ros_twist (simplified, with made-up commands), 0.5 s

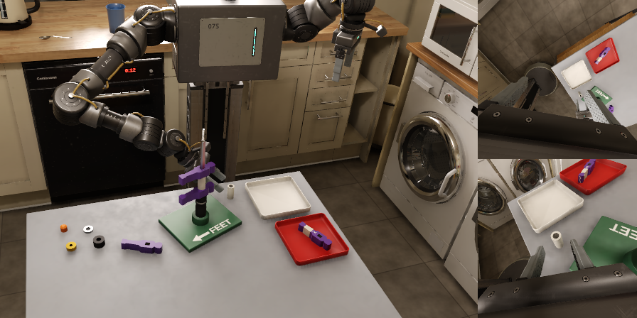R 430 -77 57, 22 73 -64, 96 -29 0, 50. L 401 279 428, 0 0 -100, 78 -63 0, 110. Camera 1638 -355 1050, -78 22 -58, 21 97 7

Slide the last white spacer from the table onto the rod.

right_twist: {linear: {x: 0.019, y: 0.062, z: -0.052}, angular: {x: 0.00, y: 0.00, z: 0.00}}
right_gripper: {position: 0.050}
left_twist: {linear: {x: 0.000, y: 0.000, z: 0.000}, angular: {x: 0.00, y: 0.00, z: 0.00}}
left_gripper: {position: 0.110}
